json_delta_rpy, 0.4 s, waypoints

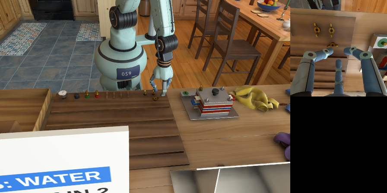R 346 72 75, 0 1 -100, 68 74 0, 33, tips 0 -25 147, 21 12 146, -22 13 147. Base. Camera 1040 -329 681, -70 32 -63, 38 92 5

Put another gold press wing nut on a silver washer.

{"arm": {"position": {"x": -10.4, "y": -19.9, "z": -16.8}, "rotation": {"roll": -0.3, "pitch": -0.1, "yaw": 4.3}, "grip": 0.24, "thumb": {"thumb_x": 0.0, "thumb_y": -0.4, "thumb_z": -0.4}, "index": {"index_x": 0.0, "index_y": 0.1, "index_z": 0.0}, "middle": {"middle_x": 0.1, "middle_y": -0.1, "middle_z": 0.0}}}
